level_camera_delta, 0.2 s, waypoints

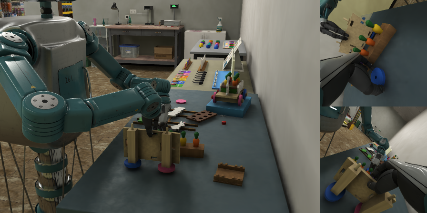R -29 427 986, 2 98 21, 21 -21 96, 5, tips 18 41 122, 24 62 126, 7 60 125. L 29 535 1178, 30 95 -5, 15 0 99, 35, tips 15 -12 124, 16 -80 125, 7 -44 64. Base. Camera 1403, 0 32 95, 100 0 0

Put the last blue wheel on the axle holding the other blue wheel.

R500501499500500500495t501507498i498494498m500497498 L460400487499499499486t501487499i501513498m500500500
